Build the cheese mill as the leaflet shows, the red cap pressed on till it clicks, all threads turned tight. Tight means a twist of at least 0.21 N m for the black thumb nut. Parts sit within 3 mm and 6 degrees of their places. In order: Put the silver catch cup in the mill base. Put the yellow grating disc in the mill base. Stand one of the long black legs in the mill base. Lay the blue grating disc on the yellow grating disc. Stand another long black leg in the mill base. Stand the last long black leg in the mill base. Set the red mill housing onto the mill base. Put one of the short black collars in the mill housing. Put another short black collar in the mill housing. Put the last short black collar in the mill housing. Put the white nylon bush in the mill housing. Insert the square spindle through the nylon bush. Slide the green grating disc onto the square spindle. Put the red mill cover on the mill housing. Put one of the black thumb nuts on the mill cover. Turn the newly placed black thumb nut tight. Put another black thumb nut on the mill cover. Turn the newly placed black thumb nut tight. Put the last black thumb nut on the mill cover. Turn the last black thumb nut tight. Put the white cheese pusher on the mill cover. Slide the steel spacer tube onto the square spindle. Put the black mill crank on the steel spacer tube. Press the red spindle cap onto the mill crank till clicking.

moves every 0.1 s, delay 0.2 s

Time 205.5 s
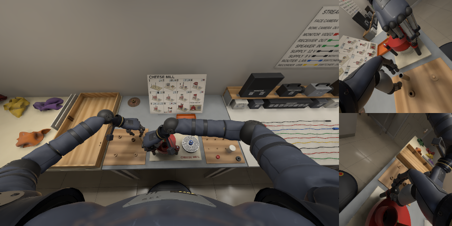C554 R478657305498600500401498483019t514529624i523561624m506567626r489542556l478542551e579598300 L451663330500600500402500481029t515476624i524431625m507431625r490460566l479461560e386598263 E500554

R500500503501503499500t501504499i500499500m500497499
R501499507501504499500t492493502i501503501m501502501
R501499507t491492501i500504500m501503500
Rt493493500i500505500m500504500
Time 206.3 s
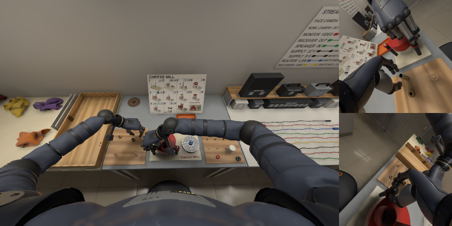C554 R478657307499600500401499486031t514524623i524568625m507572625r490542557l478541552e579598300 L451663330500600500402500481029t515476624i524431625m507431625r490460566l479461560e386598263 E500554

Ri500501500l501500503
Rr500500504l500500503
Rr500500502l500500502
Rr500500502
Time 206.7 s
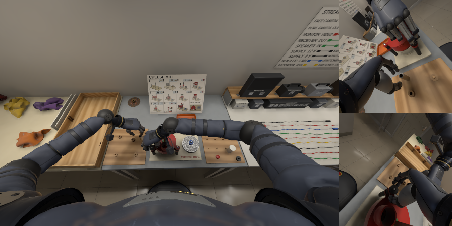C554 R478657307499600500401499486034t515523624i524571625m507571625r490541564l478540557e579598300 L451663330500600500402500481029t515476624i524431625m507431625r490460566l479461560e386598263 E500554

Rl501500501
Rl501500501
hold
hold
Rl500499501
hold
hold
R500500500
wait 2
R501489500t501499500i500501500m500501500
R502477500
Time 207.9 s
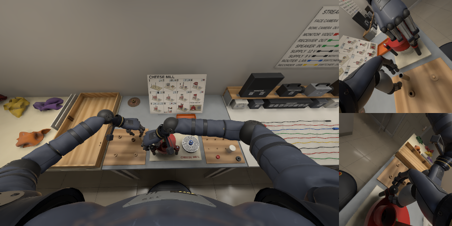C554 R478657307499600500401499486033t515523624i524571625m507571625r490540566l478539560e579598300 L451663330500600500402500481029t515476624i524431625m507431625r490460566l479461560e386598263 E500554

R509465503500501500500t500499500i500501500
R518459505500502500500
R529461508500502500500
R538468511500503500500
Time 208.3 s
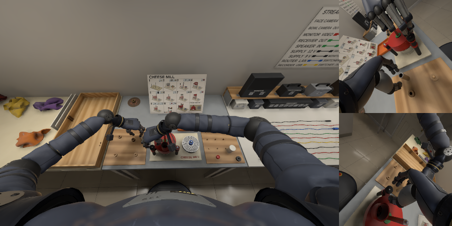C554 R482643308499600501401499488035t515522624i524572625m507572626r490540566l478539560e585592302 L451663330500600500402500481029t515476624i524431625m507431625r490460566l479461560e386598263 E500554

R544475513500504500500
R547481514499504499500
R549487515499504499500
R549492516500504500500
